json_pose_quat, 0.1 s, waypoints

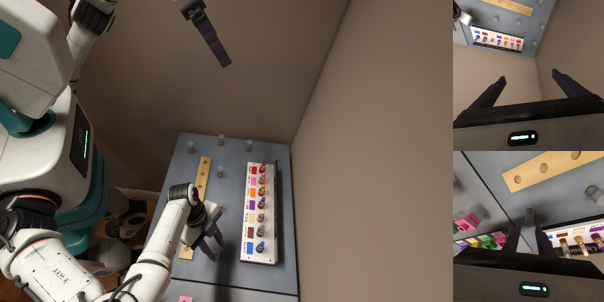R 450 -305 77, 26 -33 -91, 78 62 0, 38. L 533 39 550, 50 0 -87, 0 100 0, 128. Base. Camera 383 -514 858, 21 58 -79, 96 -28 5
{"right": {"position": [0.450, -0.305, 0.077], "rotation": [0.194, 0.424, 0.880, -0.093], "gripper": 0.038}, "left": {"position": [0.533, 0.039, 0.550], "rotation": [0.260, -0.001, 0.966, -0.002], "gripper": 0.128}, "base": [0.000, 0.000, 0.000]}

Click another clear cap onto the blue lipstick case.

{"right": {"position": [0.449, -0.305, 0.075], "rotation": [0.193, 0.427, 0.879, -0.095]}, "left": {"position": [0.533, 0.039, 0.549], "rotation": [0.257, -0.001, 0.967, -0.001]}}
